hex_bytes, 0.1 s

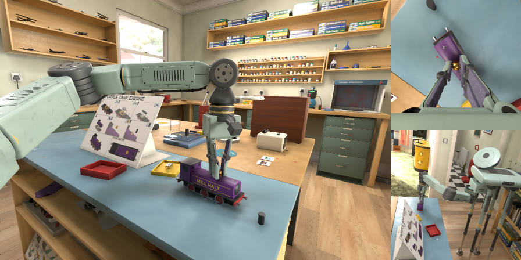R 68 207 488, 1 100 0, -95 1 -31, 16. Base. Camera 294, 0 20 98, 100 -2 0

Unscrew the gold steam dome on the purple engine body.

7FB8017FF7F7816537E60800800800
